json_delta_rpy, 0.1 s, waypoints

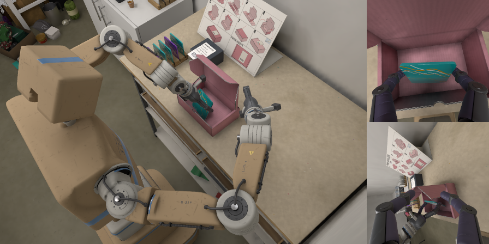R 553 -198 1078, 49 65 -58, -22 -55 -81, 53, tips 0 -35 146, 0 35 146. L 500 -2 919, 47 -4 -88, -8 -100 0, 96, tips 0 58 146, 0 -55 147. Base. Camera 60 -624 1968, 25 48 -84, 79 -60 -11

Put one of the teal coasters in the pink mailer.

{"right": {"position": {"x": 0.2, "y": 0.8, "z": 0.2}, "rotation": {"roll": -0.3, "pitch": -0.4, "yaw": -0.2}, "grip": 0.43, "thumb": {"thumb_x": 0.0, "thumb_y": -0.2, "thumb_z": 0.0}, "index": {"index_x": 0.0, "index_y": -0.2, "index_z": 0.1}}, "left": {"position": {"x": 11.8, "y": -2.8, "z": -24.1}, "rotation": {"roll": -0.1, "pitch": -1.0, "yaw": 0.1}, "grip": 0.65, "thumb": {"thumb_x": 0.0, "thumb_y": -10.5, "thumb_z": 0.9}, "index": {"index_x": 0.0, "index_y": 14.8, "index_z": 0.9}}, "base": {"forward": 0.0, "left": 0.3, "turn_left": 0.0}}
